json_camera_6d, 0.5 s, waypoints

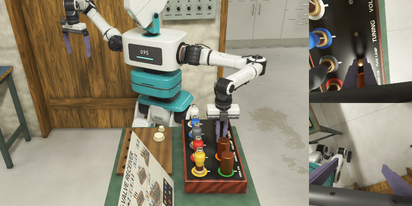R -416 -275 1685, 5 87 50, -87 -21 45, 128. L 290 158 1342, 5 87 50, 100 -1 -7, 15. Base. Camera 1724, -5 -87 -50
{"right": {"position": [-0.416, -0.275, 1.685], "rotation": [-0.492, 0.451, -0.744, -0.869, -0.210, 0.448], "gripper": 0.128}, "left": {"position": [0.290, 0.158, 1.342], "rotation": [0.059, -0.498, 0.865, 0.997, -0.013, -0.075], "gripper": 0.015}, "base": [0.000, 0.000, 0.000]}

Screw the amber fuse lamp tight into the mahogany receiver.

{"right": {"position": [-0.416, -0.276, 1.685], "rotation": [-0.492, 0.451, -0.745, -0.869, -0.210, 0.447], "gripper": 0.128}, "left": {"position": [0.290, 0.159, 1.343], "rotation": [0.887, -0.260, 0.381, 0.460, 0.426, -0.779], "gripper": 0.011}, "base": [0.000, 0.000, 0.000]}
